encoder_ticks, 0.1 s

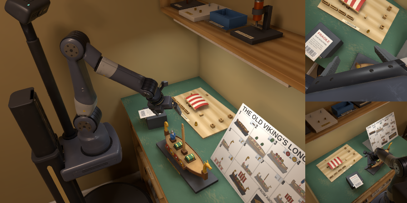R joints 25 12 112 32 42 -97, 434 -85 154, 42 19 -89, 73 -65 20, 110. Torso joints 499. Base. Camera 97 -1007 891, 23 80 -56, 93 -35 -12
2328,2187,3322,2410,2523,943,110,499,0,0,2048

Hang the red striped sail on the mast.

2208,2232,3264,2277,2522,1080,110,499,0,0,2048
